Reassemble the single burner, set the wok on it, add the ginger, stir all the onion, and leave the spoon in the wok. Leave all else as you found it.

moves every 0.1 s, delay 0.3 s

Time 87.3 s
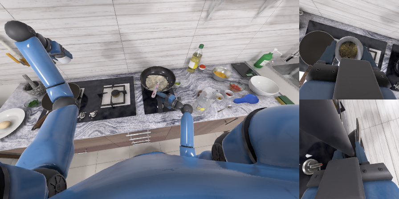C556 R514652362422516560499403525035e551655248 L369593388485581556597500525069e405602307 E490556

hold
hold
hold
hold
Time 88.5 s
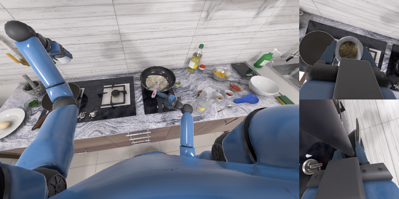C556 R514652362422516560499403525035e551655248 L369593388485581556597500525069e405602307 E490556

hold
hold
hold
hold
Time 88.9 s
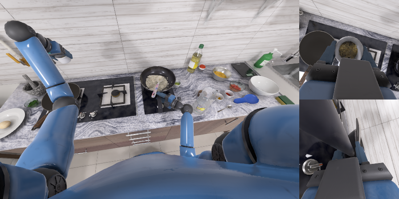C556 R514652362422516560499403525035e551655248 L369593388485581556597500525069e405602307 E490556

hold
hold
hold
hold
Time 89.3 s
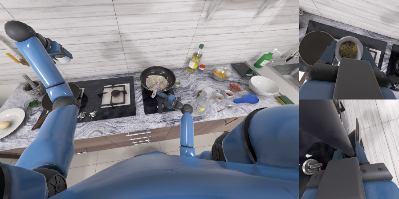C556 R514652362422516560499403525035e551655248 L369593388485581556597500525069e405602307 E490556

hold
hold
hold
hold
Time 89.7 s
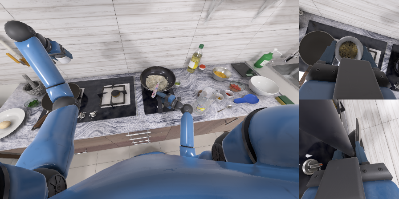C556 R514652362422516560499403525035e551655248 L369593388485581556597500525069e405602307 E490556

hold
hold
hold
hold
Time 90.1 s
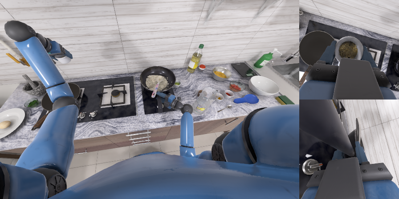C556 R514652362422516560499403525035e551655248 L369593388485581556597500525069e405602307 E490556

hold
hold
hold
hold
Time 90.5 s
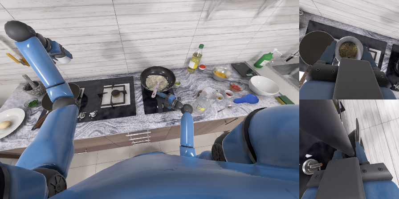C556 R514652362422516560499403525035e551655248 L369593388485581556597500525069e405602307 E490556

hold
hold
hold
hold
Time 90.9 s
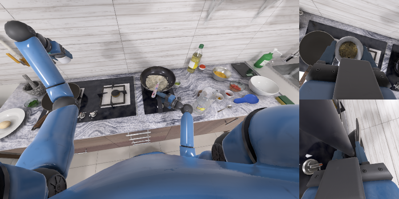C556 R514652362422516560499403525035e551655248 L369593388485581556597500525069e405602307 E490556

hold
hold
hold
hold
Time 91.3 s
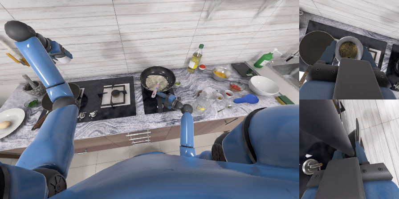C556 R514652362422516560499403525035e551655248 L369593388485581556597500525069e405602307 E490556

hold
hold
hold
hold
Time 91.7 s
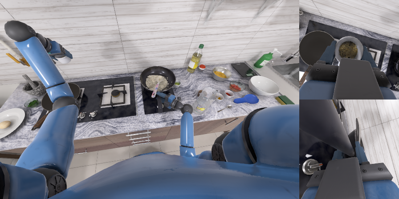C556 R514652362422516560499403525035e551655248 L369593388485581556597500525069e405602307 E490556

hold
hold
hold
hold
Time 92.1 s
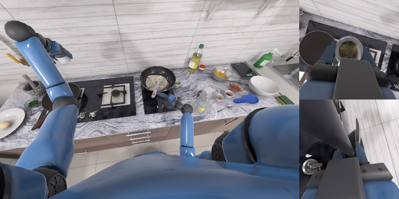C556 R514652362422516560499403525035e551655248 L369593388485581556597500525069e405602307 E490556

hold
hold
hold
hold
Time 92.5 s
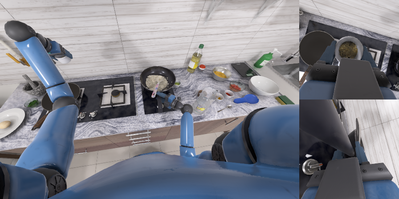C556 R514652362422516560499403525035e551655248 L369593388485581556597500525069e405602307 E490556

hold
hold
R506498495 L509502501500501499500
R513497490 L520505502501502497500
